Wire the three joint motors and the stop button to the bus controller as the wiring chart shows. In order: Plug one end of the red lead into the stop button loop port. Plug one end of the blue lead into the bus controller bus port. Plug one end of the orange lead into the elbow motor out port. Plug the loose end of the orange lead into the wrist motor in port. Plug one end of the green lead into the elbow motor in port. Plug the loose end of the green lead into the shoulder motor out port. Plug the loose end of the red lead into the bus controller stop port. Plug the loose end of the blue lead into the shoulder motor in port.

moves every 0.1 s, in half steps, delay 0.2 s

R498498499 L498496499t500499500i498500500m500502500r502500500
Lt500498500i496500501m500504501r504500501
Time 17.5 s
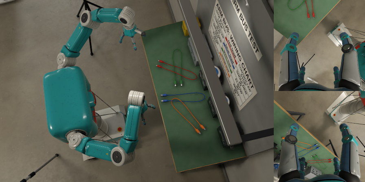C569 R465825339499600500476500597126t500427623i572500623m500572623r428500623e445804278 L454812447499600500524500403126t500573623i573500623m500427623r427500623e394791470

Lt500492502i484500504m500512503r516500504
Lt500491502i484500504m500512503r516500504
Lt500491502i484500503m500511502r516500503
Lt500493501i484500502m500508501r516500502
Lt500493501i484500501m500507500r516500501
R497496501 Lt500493500i484500500m500506500r516500500
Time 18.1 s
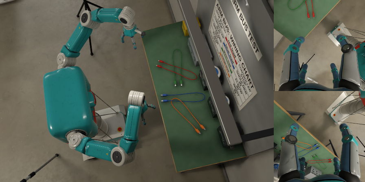C569 R465825339499600500476500597126t500427623i572500623m500572623r428500623e445804278 L454812447499600500524500403107t500562625i554500627m500441626r446500627e394791470

Lt500493500i484500499m500506500r516500499
L497498501t500493499i484500498m500506499r516500498
Lt500492498i484500497m500505499r514500498
Lt500491498i485500496m500505499r513500498
Lt500494498i485500495m500505498r511500498
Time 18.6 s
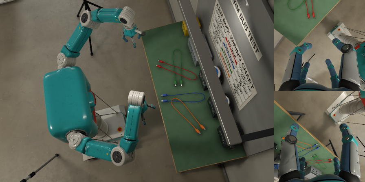C569 R465825339499600500476500597126t500427623i572500623m500572623r428500623e445804278 L454812447499600500524500403086t500551625i530500627m500451626r470500627e394791470

Li485500494m500505498r511500498
Li486500494m500504499r510500498
Li487500492m500502499
L497494498i487500492r504500499
Li488500491
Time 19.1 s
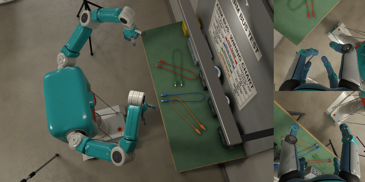C569 R465825339499600500476500597126t500427623i572500623m500572623r428500623e445804278 L454812447499600500524500403072t500543623i508500619m500458624r486500624e394791470

Li489500490
Li489500490
Li490500489
Rt500502499i500500499m500500499r500500499 Li491500489
Rt500508502i489500503m500489503r511500503 Li492500489
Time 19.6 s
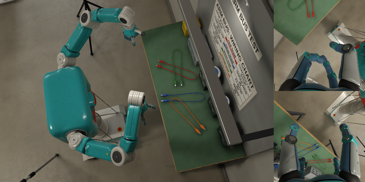C569 R465825339499600500476500597126t500427623i572500623m500572623r428500623e445804278 L454812447499600500524500403071t500543623i491500605m500459623r488500623e394791470

Rt500509502i484500504m500488503r516500504 Li495500491
Rt500510503i484500504m500488503r516500504 Li497500493
Rt500508501i484500502m500491501r516500502 Li499500494
Rt500506501i484500502m500493501r516500502 Li500500495
Rt500505500i484500501m500494500r516500501 Li500500495
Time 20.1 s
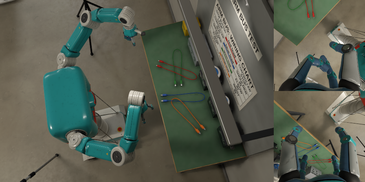C569 R465825339499600500476500597109t500438626i557500627m500560626r443500627e445804278 L454812447499600500524500403071t500543623i482500591m500459623r488500623e394791470

Rt500506500i484500500m500494500r516500500 Li500500495
Rt500506499i484500499m500495499r516500499 Li500500495
Rt500508499i484500498m500495499r516500498 Li501500495
Rt500509498i484500497m500495499r514500498 Li501500495
Rt500508498i485500496m500495499r513500498
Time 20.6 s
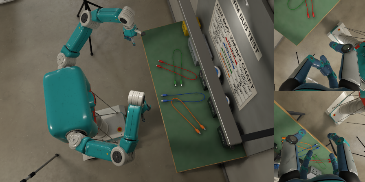C569 R465825339499600500476500597091t500447626i536500628m500552626r464500628e445804278 L454812447499600500524500403071t500543623i482500584m500459623r488500623e394791470

Ri485500495m500495499r512500497
Ri485500494m500495498r512500497
Ri486500493m500496498
R497496498i487500493
R497494498i487500492
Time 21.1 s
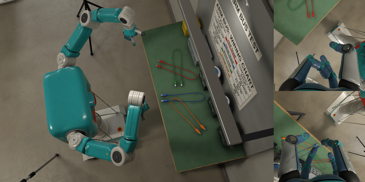C569 R465825339499600500476500597072t500457623i511500621m500543624r485500624e445804278 L454812447499600500524500403071t500543623i483500579m500459623r488500623e394791470

Ri488500491
Ri488500490
R497498501i489500490
Ri490500489
Ri492500490 B504500500
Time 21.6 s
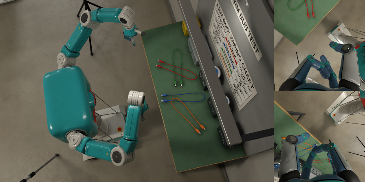C569 R465824339499600500476500597070t500458623i492500609m500541623r488500623e445804278 L454812447499600500524500403071t500543623i483500579m500459623r488500623e394791470

Ri494500491 B513500499
Ri496500493 B526500498
Ri498500494 B538500496
Ri499500494 L503500502 B548500495
Ri499500495 B555499494
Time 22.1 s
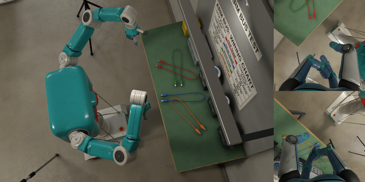C569 R472824341499600500476500597070t500458623i483500596m500541623r488500623e455804280 L462811449500600500524500403071t500543623i483500579m500459623r488500623e405791473

Ri499500495 B561499494
Ri500500495 B563499496
Ri500500495 B561499497
Ri500500495 B558499498
Ri501500495 B551499499
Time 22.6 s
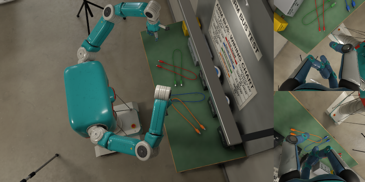C569 R503824346499600500478500598070t500458623i482500587m500541623r488500623e483804285 L494812454499600500522500402071t500543623i483500579m500459623r488500623e438791479

Ri501500495 B541498500
Ri501500495 B529498501
B516498505
hold
hold
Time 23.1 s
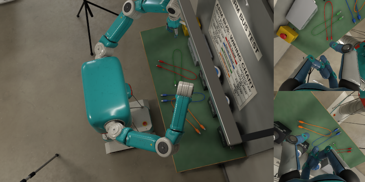C569 R524824348499600500480500598070t500458623i483500580m500541623r488500623e501804288 L517812457499600500520500402071t500543623i483500579m500459623r488500623e458791483

hold
hold
hold
hold
hold
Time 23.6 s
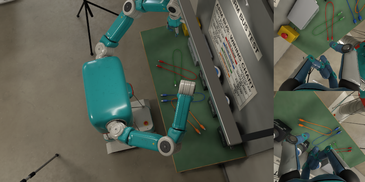C569 R524824350499600500479500598070t500458623i483500579m500541623r488500623e502804289 L517812458499600500521500402071t500543623i483500579m500459623r488500623e457791483

hold
hold
Lt500488500r510500496 B500500500
Lt500490503r514500492
Lt500487502r514500492
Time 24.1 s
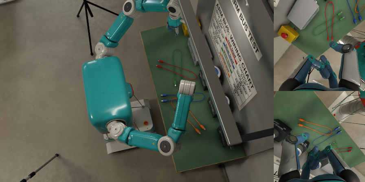C569 R524824350499600500479500598070t500458623i483500579m500541623r488500623e502804289 L516812458499600500521500402071t500543623i483500579m500459623r488500623e457791483

Lt500478494r513500491
Lt500472487r511500491
Lt500475486
Lt500481488r505500494
Lt500483489r504500494
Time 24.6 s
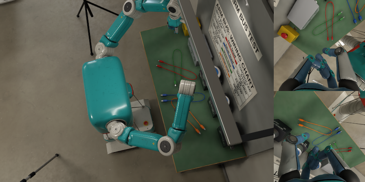C569 R524824350499600500479500598070t500458623i483500579m500541623r488500623e502804289 L516812458499600500521500402038t500510616i483500579m500459623r507500611e457791483

Lt500484489r504500494
Lt500484488r503500494
Lt500484487r503500494
Lt500483483r503500494
Rt500509500r508500498 Lt500482480r503500494
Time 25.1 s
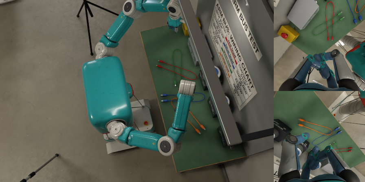C569 R524824350499600500479500598070t500458623i483500579m500541623r488500623e502804289 L516812458499600500521500402030t500502614i483500579m500459623r511500604e457791483

Rt500512502r514500492 Lt500483482r503500496
Rt500513502r514500492 Lt500483481
Rt500521495r513500491 Lt500483481
Rt500527487r510500491 Lt500483480
Rt500526486r508500492
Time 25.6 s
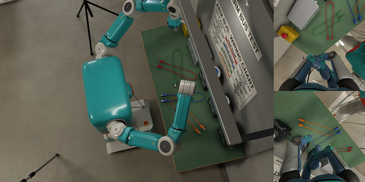C569 R524824350499600500479500598057t500471625i483500579m500541623r501500617e502804289 L516812458499600500521500402025t500497611i483500577m500459623r512500599e457791483

Rt500520487r506500493 Lt500483482
Rt500517489r505500494
Rt500517488r504500494 Lt500483481
Rt500516488r504500494 Lt500483480
Rt500517486r503500494 Lt500483479
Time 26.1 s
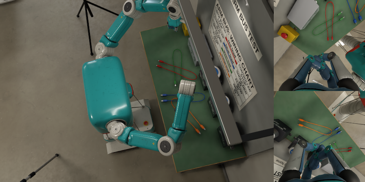C569 R524824350499600500479500598033t500495615i483500579m500541623r510500607e502804289 L516812458499600500521500402023t500495612i483500577m500459623r512500599e457791483

Rt500517481r503500494
Rt500518481r503500494 Lt500483481
Rt500517482
Rt500517482 L493498496501494503500t500483480
Rt500517481 L488498488501484505500t500483479e496488491
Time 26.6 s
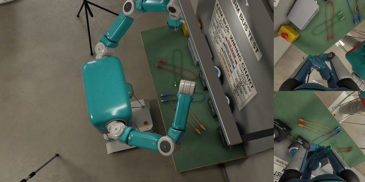C569 R524824350499600500479500598025t500503611i483500577m500541623r512500599e502804289 L516812458499600500521500402022t500495612i483500577m500459623r512500598e457791483

Rt500517480 L483500474505470512500e494478478
L478506459506458517500t500483480e498474468
Rt500517481 L474520453509450519500e496472463
L473534452513444521500e495474460
L477544456516440521500t500483479e504486465
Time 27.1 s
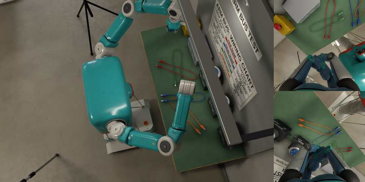C569 R524824350499600500479500598023t500505611i483500577m500541623r512500598e502804289 L512813451488599502545507411022t500494612i483500577m500459623r512500598e456785477

Rt500517480 L482552459518440520500
L488560465522442518500t500483481
Rt500517481 L492562470525442517500
L492562474526442515500t500483480
Rt500517480 L493564477526442515500t500483479
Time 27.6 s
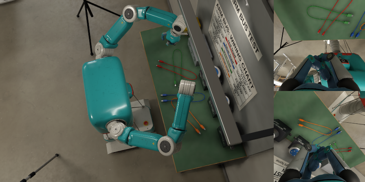C569 R524824350499600500479500598023t500506611i483500576m500541623r512500598e502804289 L507828441468594508580532450022t500494612i483500577m500459623r512500598e460785468

Rt500517479 L494566483529444514500t500483478
L495564485532444512500e525518468
Rt500517481 L494566487535444511500t500484481e524518467
L494564490535446511500e525526473
Rt500517480 L494566494536448510500t500484480e527534481
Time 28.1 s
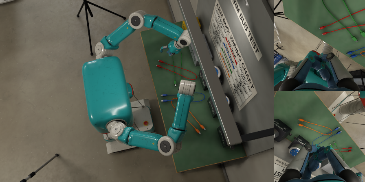C569 R524824350499600500479500598022t500506611i483500576m500541623r512500598e502804289 L505846436450586511587549507021t500494612i483500577m500459623r512500598e467791461

Rt500517479 L493568496539448509500t500483479
Rt500517478 L491566499540448507500
L491564504539452504500t500484481
Rt500516481 L491566504535462504500
L492566502526472503500
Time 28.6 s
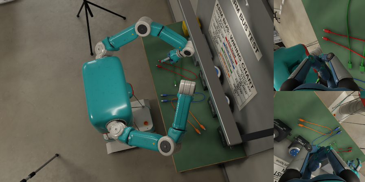C569 R524824350499600500479500598021t500507611i483500576m500541623r512500597e502804289 L503864435437577513565543563021t500493612i483500576m500459623r512500598e474800455

Rt500516480 L492558502515482502500t500484479
L491546504e510528515
L491530504501498498500t500484481e505518519
Rt500516481 L493518505
hold
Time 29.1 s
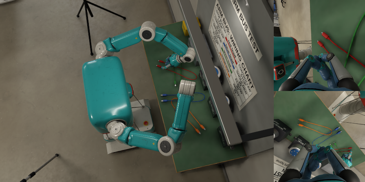C569 R524824350499600500479500598021t500507611i483500576m500541623r512500598e502804289 L501879435433573513551532580021t500493611i483500576m500459623r512500598e478807455

L497500501t500484479
Rt500516479
Lt500484481
Rt500516481 L496498502
L486508513499494497500
L476518525499488495500t500484479e489496547
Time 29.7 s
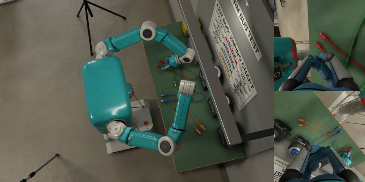C569 R524824350499600500479500598021t500507611i483500576m500541623r512500597e502804289 L500882436433573513551532580021t500493612i483500577m500459623r512500597e478808457

Rt500516479 L471524529497486494500e486500559
L475526527499486495500e488504553
Rt500516481 L485514514t500484481e492502530
L493504505498498499500e497500510
hold
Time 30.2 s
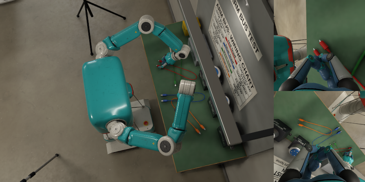C569 R524824350499600500479500598021t500507611i483500576m500541623r512500597e502804289 L495888442435576505544531584021t500493611i483500576m500459623r512500597e475807467

Rt500516479 Lt500484479
L498498499
L496508500502500501500
Rt500516481 L494520503t500484481
L494526503502502501500
L497524501e507522504
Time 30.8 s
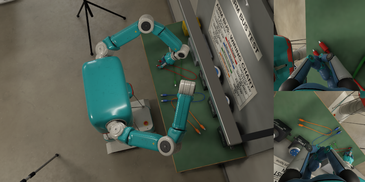C569 R524824350499600500479500598021t500507611i483500576m500541623r512500597e502804289 L494890442435576505543531584021t500493611i483500576m500459623r512500597e475809468

Rt500516479 L498514499t500484479e506520506
L496508502t500483476
hold
Rt500515481 Lt500484478
Lt500491490m500508500
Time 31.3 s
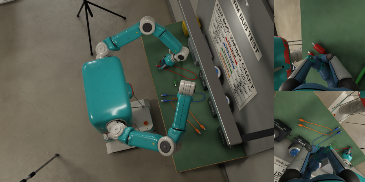C569 R524824350499600500479500598021t500507611i483500576m500541623r512500597e502804289 L494893442435576506544531584020t500492611i483500576m500459623r512500597e476811469

Rt500516481 Lt500495495m500506502
Rt500516480 Lt500498499m500509501
Lt500500501m500515497
Rt500515482 Lt500498500m500515496
Lt500487485m500514496
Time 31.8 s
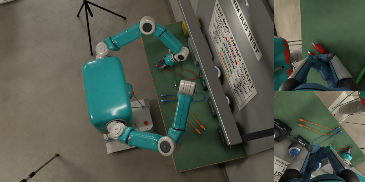C569 R524824350499600500479500598021t500507611i483500576m500541623r512500597e502804289 L494893442435576506544531584014t500494613i483500576m500466624r512500598e476811468

Rt500515481 Lm500514494
Rt500516480 Lm500514495
Rt500516479 Lt500489487
L496500502499500502500t500489487
Rt500515482
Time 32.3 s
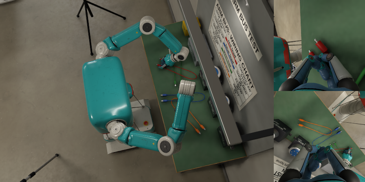C569 R524824350499600500479500598021t500507612i483500576m500541623r512500597e502804289 L494894442435576506544531584008t500493612i483500576m500472622r512500598e476812469

hold
Rt500515481
Rt500516480
Rt500516479 L496492502t500489487
L496484502
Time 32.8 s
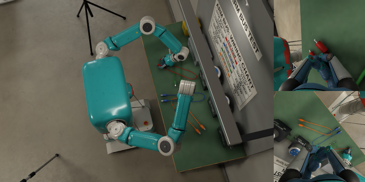C569 R524824350499600500479500598021t500507612i483500576m500541623r512500597e502804289 L494894443435575506544532584008t500493612i483500576m500472623r512500598e476812469

Rt500515482 L495468504t500488486
L495452509498504499500
Rt500515481 L495446520494514494500
Rt500515480 L497448529491522492500
Rt500516479 L497468521494518494500
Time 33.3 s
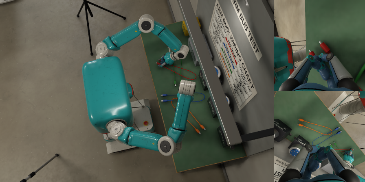C569 R524824350499600500479500598021t500507612i483500576m500541623r512500597e502804289 L493887444435576507546532583008t500494612i483500576m500472623r512500598e473806472

L498488508
Rt500515482
hold
Rt500515481 L498496499
Rt500515480 L498494503498504499500
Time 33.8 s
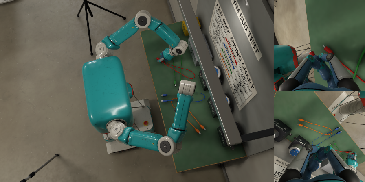C569 R524824350499600500479500598021t500507612i483500576m500541623r512500597e502804289 L493882448439579510555533576008t500494612i483500576m500472623r512500598e471803474

Rt500516479 L499482525491522495500
L501472547484542488500
Rt500515482 L503470558481554484500
L509476561484556484500
Rt500515481 L513482561486556485500e464482537
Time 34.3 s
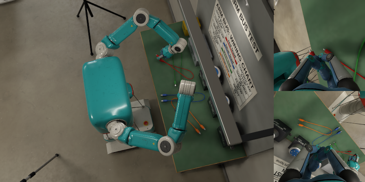C569 R524824350499600500479500598020t500508611i483500576m500541623r512500597e502804289 L494878455446583516572535560008t500493612i483500576m500472623r512500598e465799480

Rt500515480 L516486560487558486500
Rt500516479 L519490559492558486500
L521494556495558485500
Rt500515482 L523498555497558485500
L526502555499558486500
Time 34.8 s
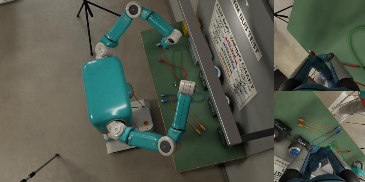C569 R524824350499600500479500598020t500508611i483500576m500541623r512500597e502804289 L499875471470591528595528510008t500494612i483500576m500472623r512500598e456796490

Rt500515481 L527506553501558487500
Rt500515480 L528506551505558487500e471504529
Rt500516479 L530508548508558486500e474504524
L531512546513558486500
Rt500515482 L535516544517556487500
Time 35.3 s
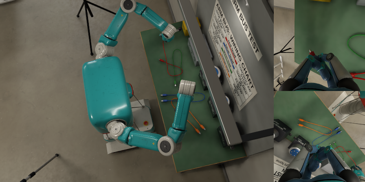C569 R524824350499600500479500598020t500508611i483500576m500541623r512500597e502804289 L507877486500593537590516458008t500494612i483500576m500472623r512500598e448798499

L536516542520554486500
L535518535523554488500
Rt500515480 L537520528526552487500e495528520
Rt500515479 L536524521525544489500e503534518
L534522517521536492500e508526510
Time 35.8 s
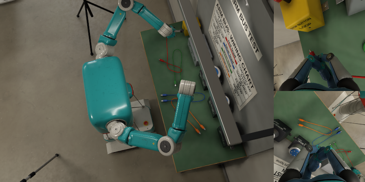C569 R524824350499600500479500598021t500507612i483500576m500541623r512500597e502804289 L518882497532584544559518421008t500493612i483500576m500472623r512500598e445803504

Rt500515482 L527514509515524495500e512514500
L516506505509512496500
Rt500515481 L507502504
Rt500515480
Rt500515479
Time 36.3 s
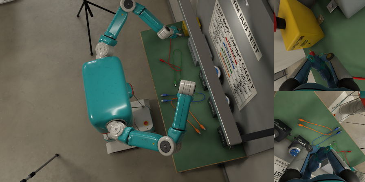C569 R524824350499600500479500598020t500508612i483500576m500541623r512500597e502804289 L526887500547575546540528413008t500494612i483500576m500472623r512500598e447807505

hold
Rt500515482 L498496499500502500500
L502496497499504502500
Rt500515481 L506498494499508502500
Rt500515480 L509498496499510502500
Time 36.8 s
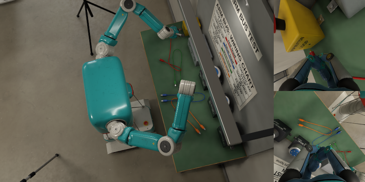C569 R524824350499600500479500598020t500508612i483500576m500541623r512500597e502804289 L526887500548575545539528412008t500493612i483500576m500472623r512500598e447807505

Rt500515479 L509498501499508502500
L506496501499506502500
Rt500515482
L498496499500500500500
Rt500515481
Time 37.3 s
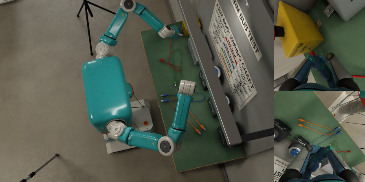C569 R524824350499600500479500598020t500508611i483500576m500541623r512500597e502804289 L528887500549577541533527410008t500494612i483500576m500472623r512500598e447807506

hold
Rt500515479
hold
Rt500514482
L502498501499500502500
Rt500515481 L503498502500498504500
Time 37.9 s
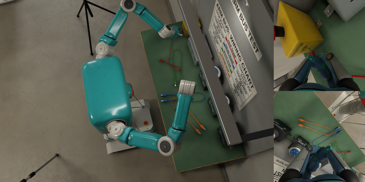C569 R524824350499600500479500598020t500508611i483500576m500541623r512500597e502804289 L528887500549577541533527410008t500494612i483500576m500472623r512500598e447807505

Rt500515480 L505496503
L506496501
Rt500514482 L505496499
L505496499
L505498503
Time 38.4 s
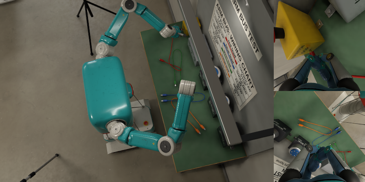C569 R524824350499600500479500598020t500508611i483500576m500541623r512500597e502804289 L530887500547578542533528410008t500493612i483500576m500472623r512500598e448807504

Rt500515480 L506502506
L505500503
Rt500514482 L505496499
hold
hold
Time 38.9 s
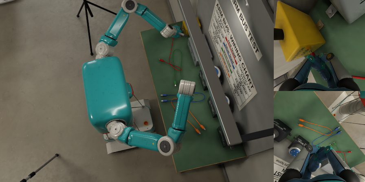C569 R524824350499600500479500598020t500508611i483500576m500541623r512500597e502804289 L531888501547578542534528410007t500493612i483500576m500472623r512500598e449808504

Rt500515480 L501494498
hold
Rt500514482 Lm500496499
Lm500492499
Lm500492499
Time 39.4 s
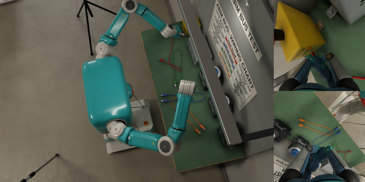C569 R524824350499600500479500598020t500508611i483500576m500541623r512500597e502804289 L531887501547578542534528410008t500493612i483500576m500472623r512500598e449808504

Rt500515480 Lm500489500
Lm500491501
Rt500514482 Lm500495501
hold
hold
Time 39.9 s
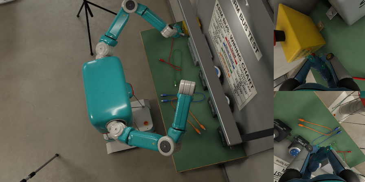C569 R524824350499600500479500598020t500508611i483500576m500541623r512500597e502804289 L531887501547578542533528410019t500493612i483500576m500460622r512500597e449808504

Rt500515480
hold
Rt500514482
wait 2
Rt500515480 L495498497503496499500
L490498494505492499500
Rt500514482 L486498492508490498500
L483500493511488497500
L484504500511488497500
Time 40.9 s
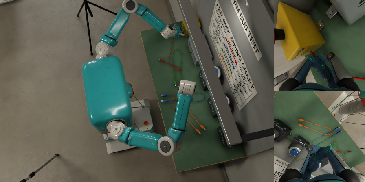C569 R524824350499600500479500598020t500508611i483500576m500541623r512500597e502804289 L530887500546577544536529412022t500494613i483500576m500458623r512500597e450808503

Rt500515480 L490508506508490498500
L494506506
Rt500514482
hold
hold
